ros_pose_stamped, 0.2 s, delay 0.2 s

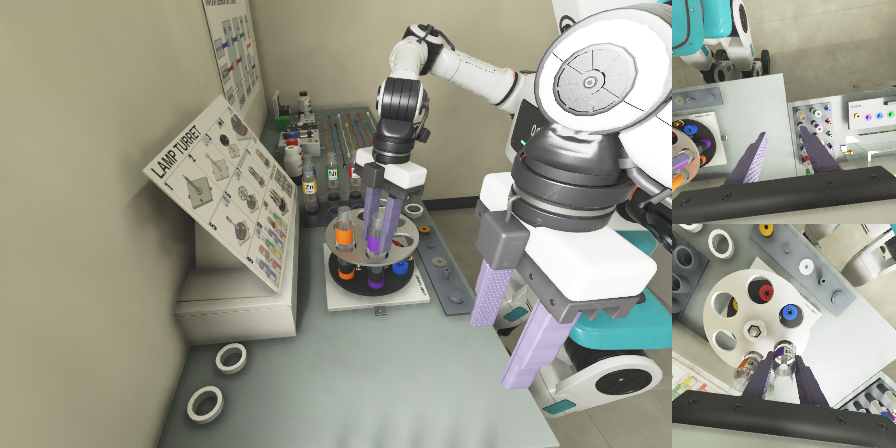R 428 80 155, 12 8 -99, -63 77 -1, 37. L 314 368 247, 0 0 -100, -16 99 0, 60. Base. Camera 452 576 547, 9 -81 -58, -100 -7 -5
right_pose: {position: {x: 0.4285, y: 0.0796, z: 0.1554}, orientation: {x: -0.336, y: 0.939, z: 0.020, w: 0.070}}
right_gripper: {position: 0.0365}
left_pose: {position: {x: 0.3136, y: 0.3677, z: 0.2465}, orientation: {x: -0.078, y: 0.997, z: 0.002, w: 0.001}}
left_gripper: {position: 0.0600}
base: {forward: 0.0000, left: 0.0000, turn_left: 0.000}

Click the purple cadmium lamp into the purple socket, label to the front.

right_pose: {position: {x: 0.4286, y: 0.0798, z: 0.1382}, orientation: {x: -0.337, y: 0.939, z: 0.019, w: 0.069}}
right_gripper: {position: 0.0003}
left_pose: {position: {x: 0.3136, y: 0.3677, z: 0.2467}, orientation: {x: -0.078, y: 0.997, z: 0.002, w: 0.001}}
base: {forward: -0.0002, left: 0.0000, turn_left: 0.000}
